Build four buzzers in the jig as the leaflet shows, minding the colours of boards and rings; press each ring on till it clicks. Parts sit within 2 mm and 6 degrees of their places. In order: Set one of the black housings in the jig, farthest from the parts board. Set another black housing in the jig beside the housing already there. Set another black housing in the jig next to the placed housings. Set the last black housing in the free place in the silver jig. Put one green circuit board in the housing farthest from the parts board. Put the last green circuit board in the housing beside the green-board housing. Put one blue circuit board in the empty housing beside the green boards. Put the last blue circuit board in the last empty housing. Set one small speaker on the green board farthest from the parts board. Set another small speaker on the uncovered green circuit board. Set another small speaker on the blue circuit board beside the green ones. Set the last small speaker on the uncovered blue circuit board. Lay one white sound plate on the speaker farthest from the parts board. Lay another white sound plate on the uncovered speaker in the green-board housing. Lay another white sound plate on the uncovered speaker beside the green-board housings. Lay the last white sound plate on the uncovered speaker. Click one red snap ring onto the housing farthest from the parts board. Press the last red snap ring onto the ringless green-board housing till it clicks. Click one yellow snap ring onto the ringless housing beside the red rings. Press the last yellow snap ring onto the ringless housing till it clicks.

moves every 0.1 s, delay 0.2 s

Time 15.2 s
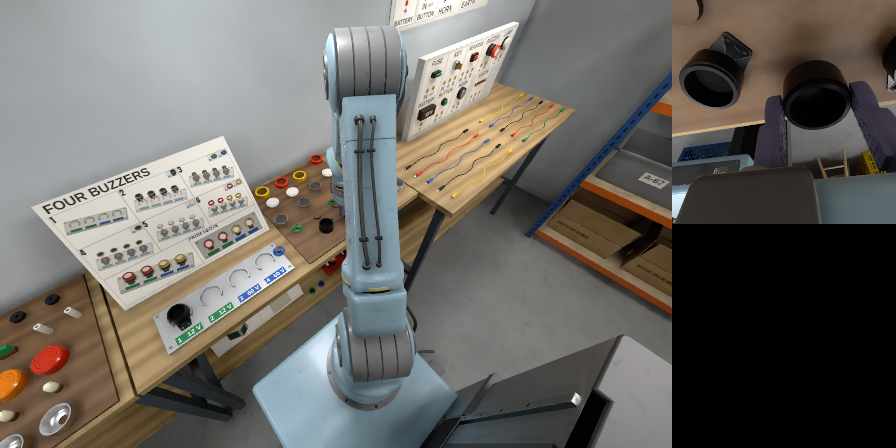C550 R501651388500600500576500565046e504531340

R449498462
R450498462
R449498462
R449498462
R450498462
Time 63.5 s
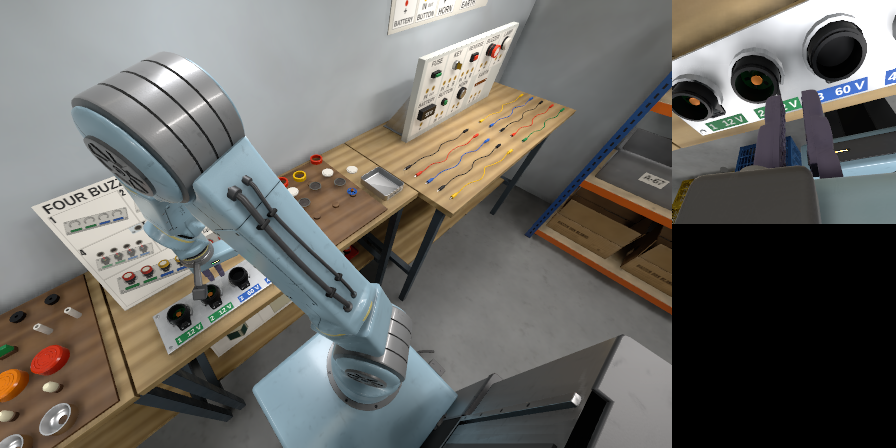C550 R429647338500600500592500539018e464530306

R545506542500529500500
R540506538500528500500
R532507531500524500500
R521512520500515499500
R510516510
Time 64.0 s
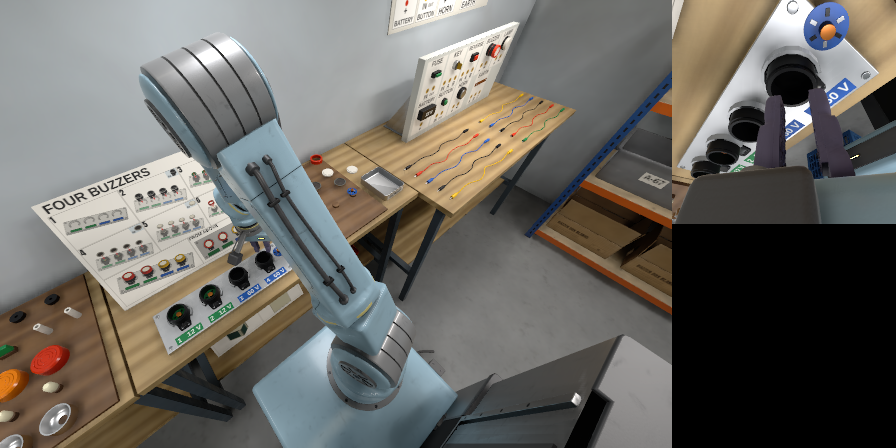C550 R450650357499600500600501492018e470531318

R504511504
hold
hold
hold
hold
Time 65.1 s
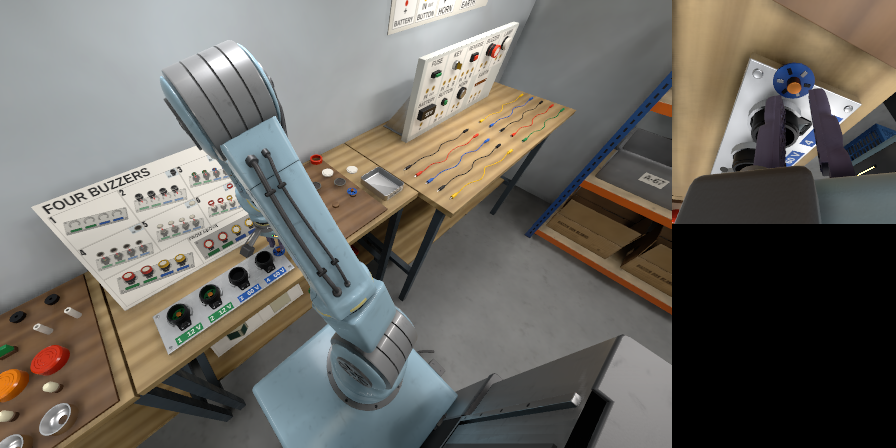C550 R454657361500600500597500477018e467535323

R501509500
R502503499
hold
hold
R500500500500500500482
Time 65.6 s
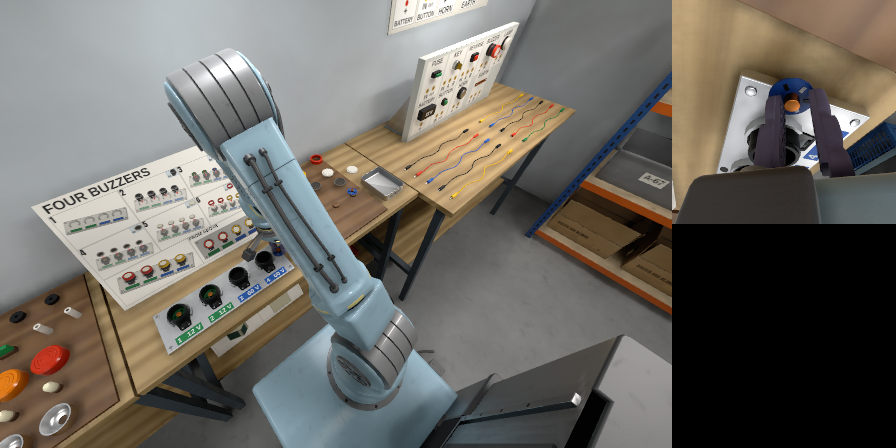C550 R455661361500600500597500475018e466537326

hold
hold
hold
hold
hold
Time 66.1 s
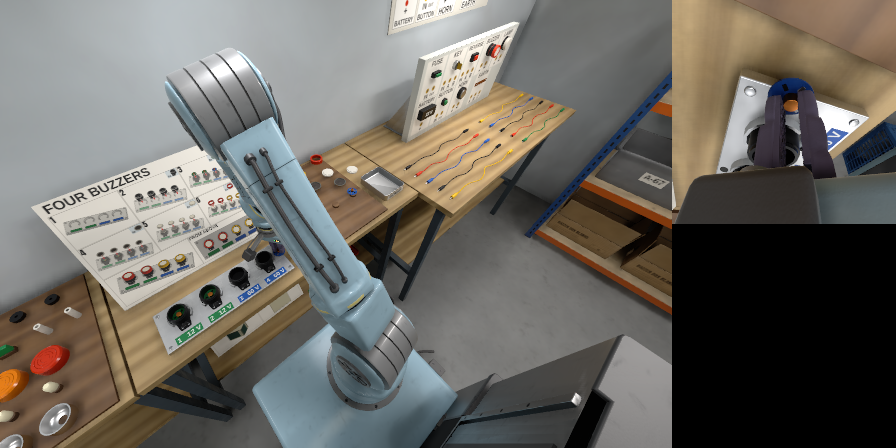C550 R455661361500600500597500475010e466537326

hold
hold
R500489500
R499479499
R495475495500497500500
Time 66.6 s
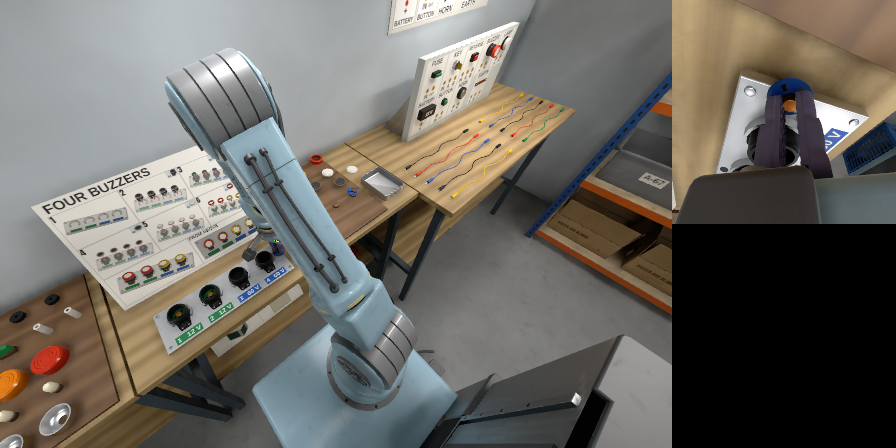C550 R455657361500600500597500475009e467536325

R490478491500491500500
R484485485500482500500
R480494480500474500500
R475499476500469500500
R473499473500467500500
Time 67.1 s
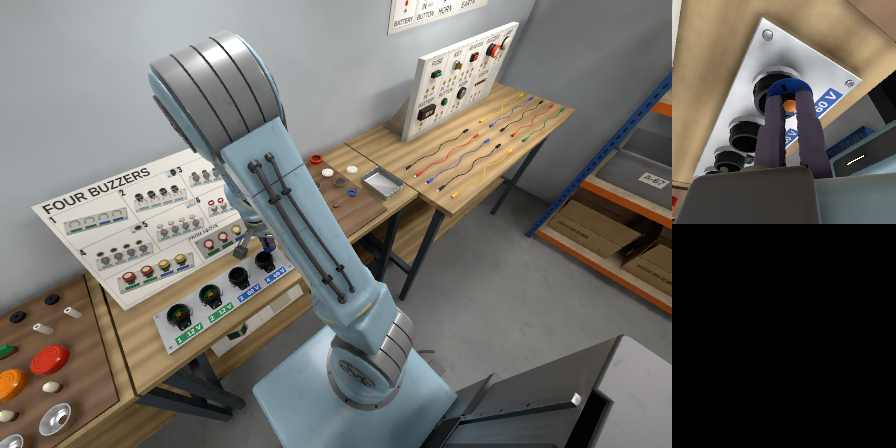C550 R447650353500600500600500506009e470530316

R472499472500468500500
R473499473499469501500
R478500478499472501500
R484503485500477500500
R490509490500487500500
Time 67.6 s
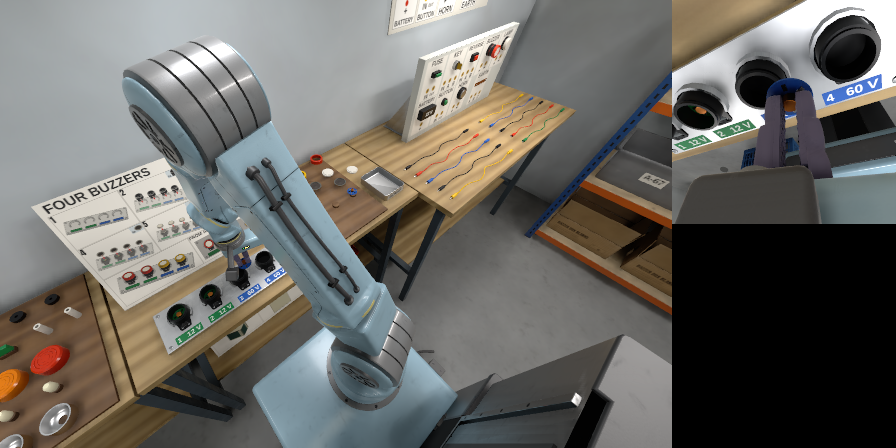C550 R434649340500600500580500560009e467530311

R494514494
R498510497
R499504499
hold
hold
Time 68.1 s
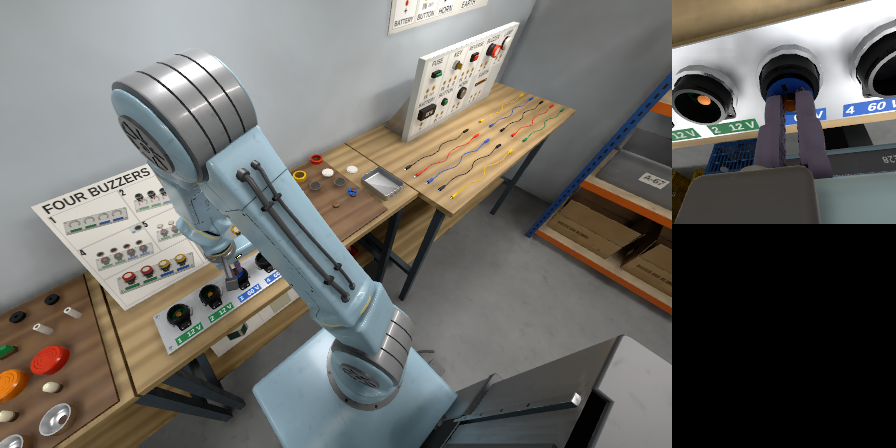C550 R431654338500600500576500565009e463532312

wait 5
R500501501
R500503501
R500504500
R500504500
R500503500
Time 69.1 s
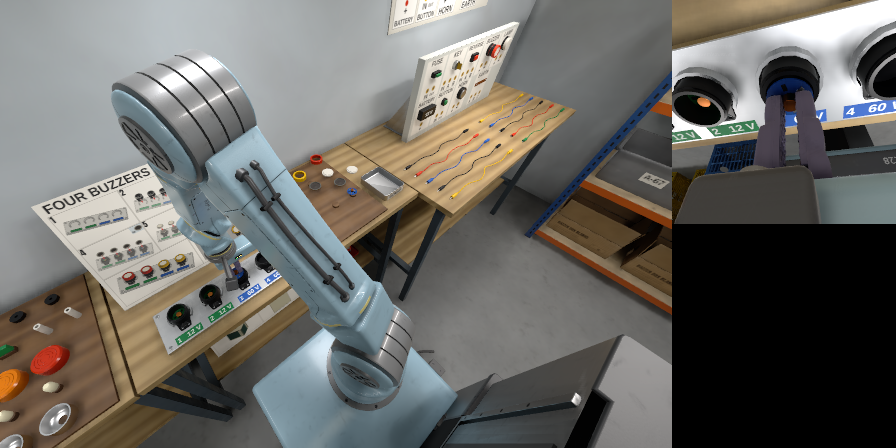C550 R431654338500600500576500565009e463533312

R500504500
R500504500
R500505500
R500505500
R500506500
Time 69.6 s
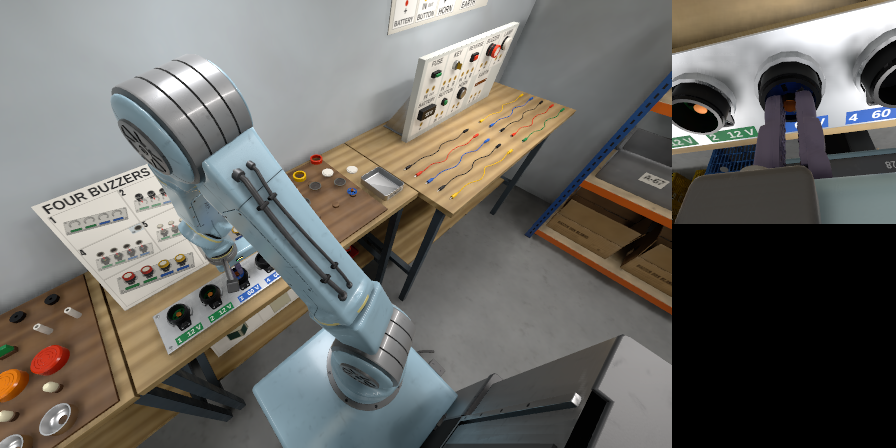C550 R431657338500600500576500565009e461534313

R500506500
R500505499
R500504499
hold
hold
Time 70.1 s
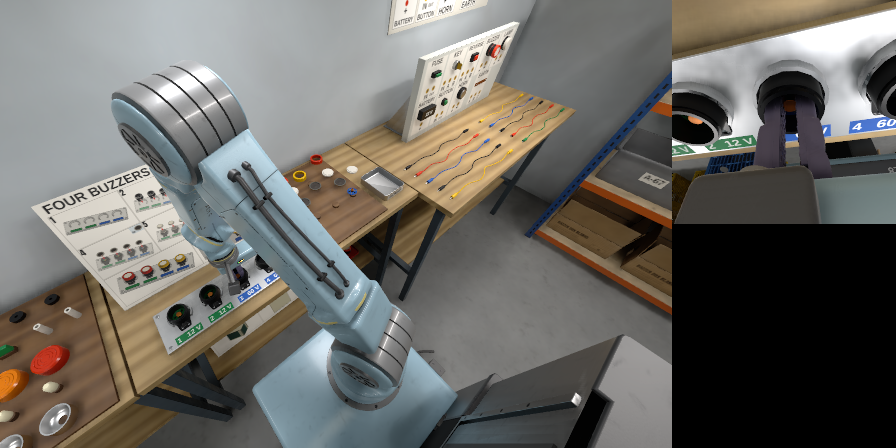C550 R431660338500600500576500565009e459536315

hold
hold
R499500499500500500510
R499500499500500500504
hold
R500500500500500500497
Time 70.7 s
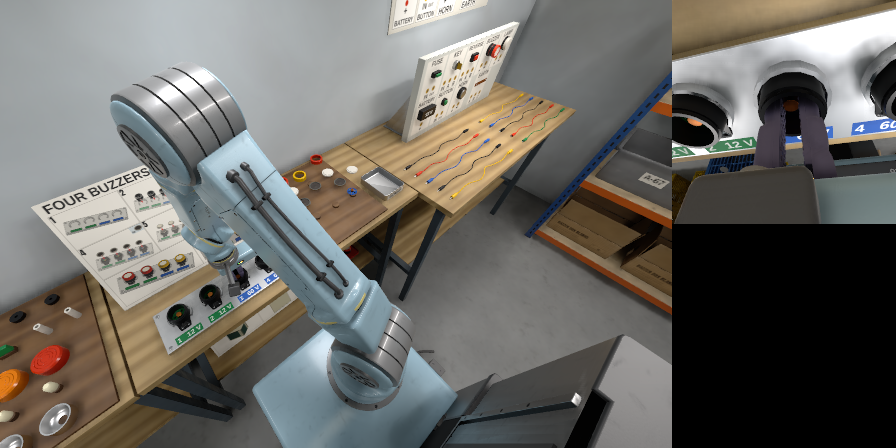C550 R431660337500600500576500565013e459536314

hold
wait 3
R501500501
R501500501500500500494
R501500501500500500494
R500500500500500500494
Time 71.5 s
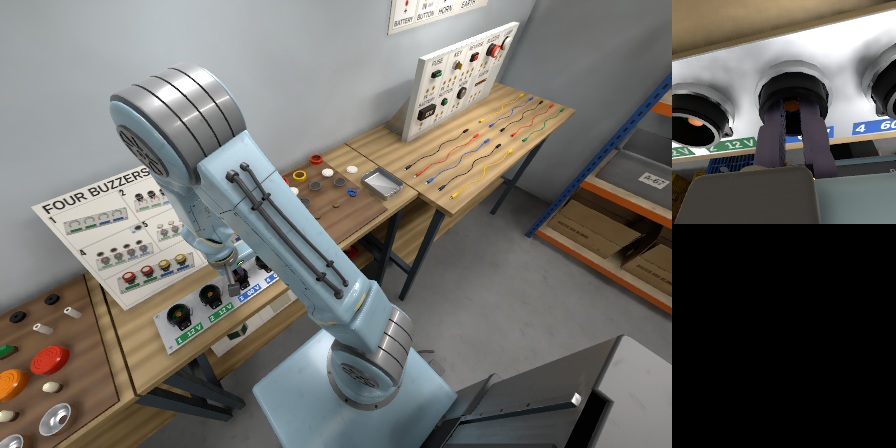C550 R431660338500600500576500565011e459536315

hold
hold
hold
hold
hold
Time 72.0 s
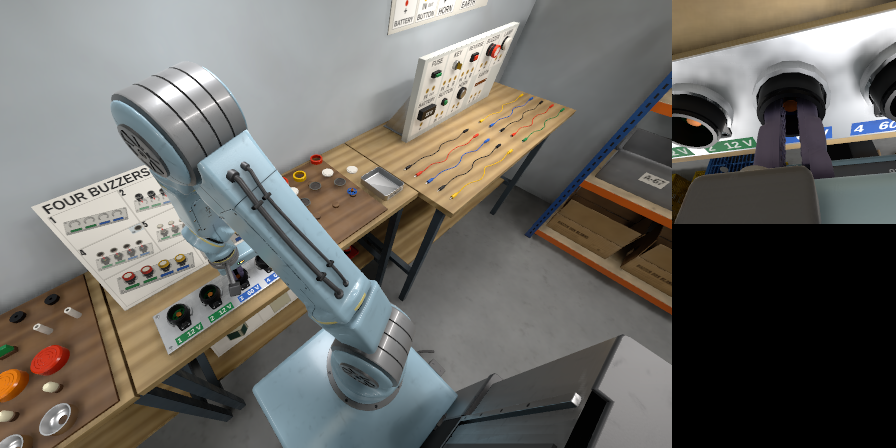C550 R431660338500600500576500565009e459536315

hold
R499500499500500500510
R499500499500500500503
hold
hold
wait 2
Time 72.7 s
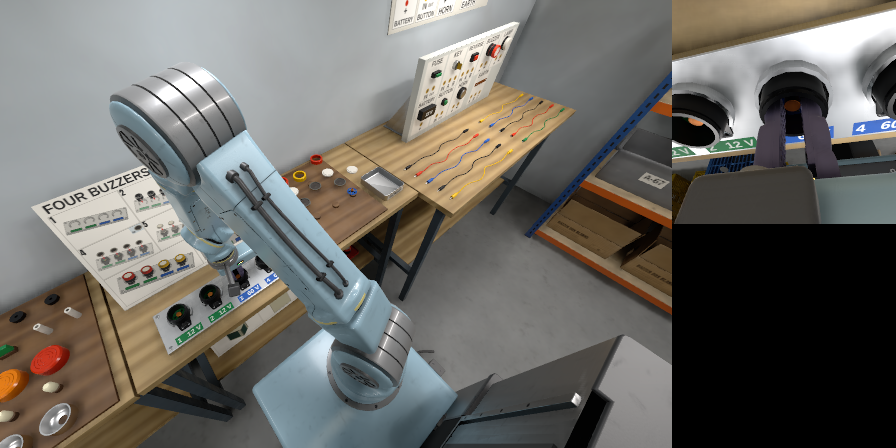C550 R431660337500600500576500565012e459536314

R500488500
R501475501
R506468506
R512469514500499500500
R525480527500498500500
R536494538500498500506
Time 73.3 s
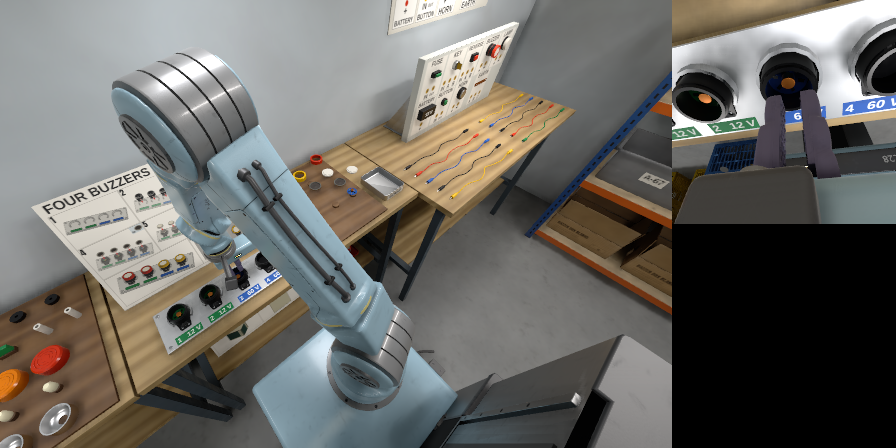C550 R434648340500600500576500565012e469529311

R542501545500497500500
R545502546500497500500
R545503546500497500500
R544503546e518505527
R544502547500498500500
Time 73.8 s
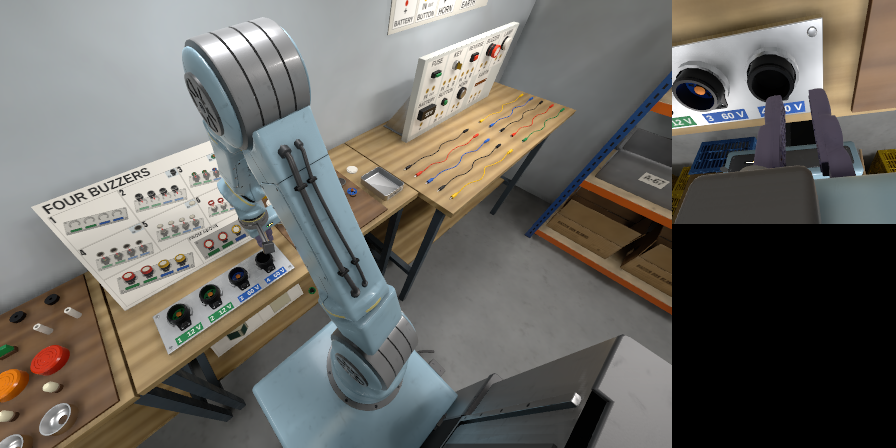C550 R456647364500600500572500569018e481529324

R544502547500497500500
R544502547500497500500
R544502547501497500500
R544502547501497500500
R544502546500498500500
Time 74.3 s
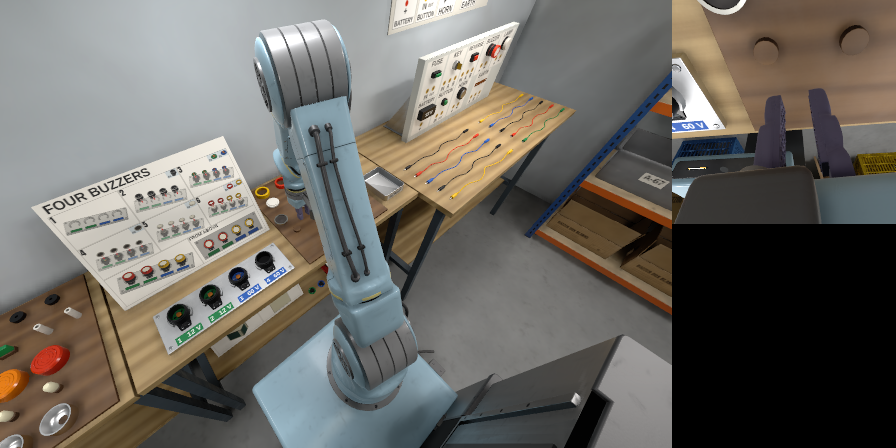C550 R480648390500600500568500573018e493533340

R544502546500498500500
R544502546500497500500
R541503543501497500500
R537504539501498500500
R525510526
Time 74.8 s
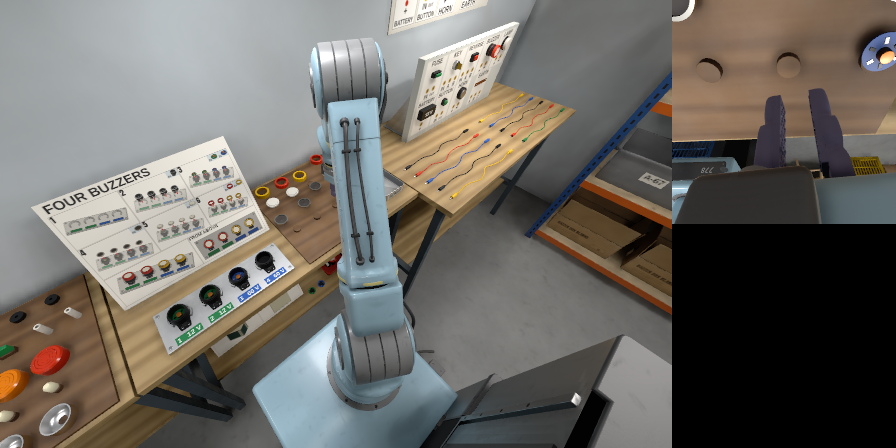C550 R504649414500600500565500576018e506543355

R512515513
R503511505
hold
hold
hold
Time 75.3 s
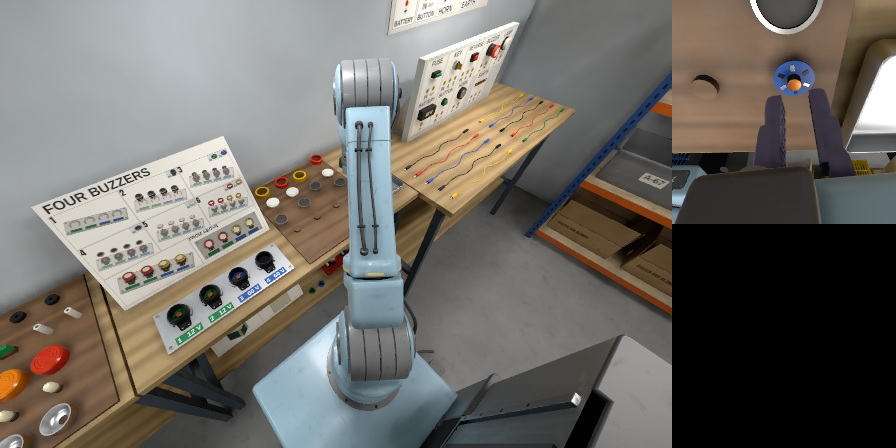C550 R511654422500600500564500577018e510549361

hold
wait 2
R500506500
R501512500
R501514500
R500512500
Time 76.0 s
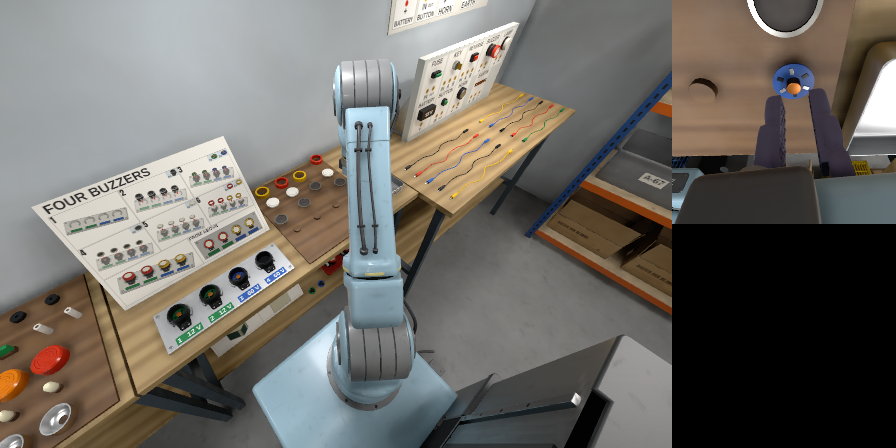C550 R511657422500600500564500577018e510550362

R500507501
R501502502
hold
R501500500
R500500500500499500482
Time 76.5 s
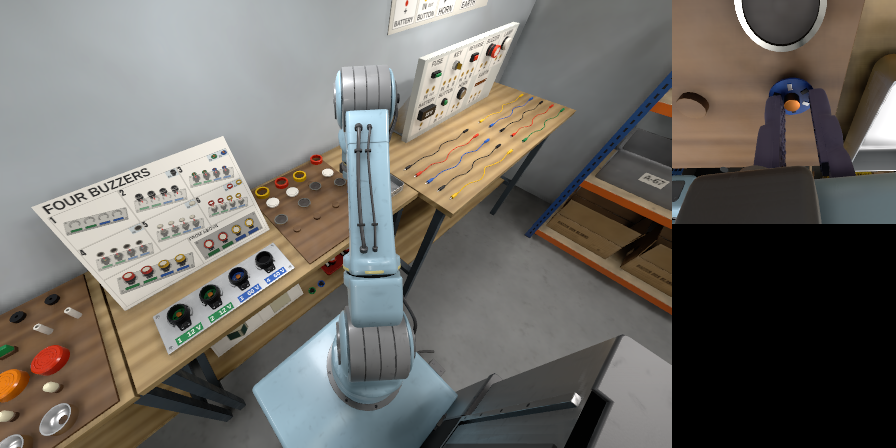C550 R512659423500600500564500577018e510552364

R500500500
hold
hold
hold
hold
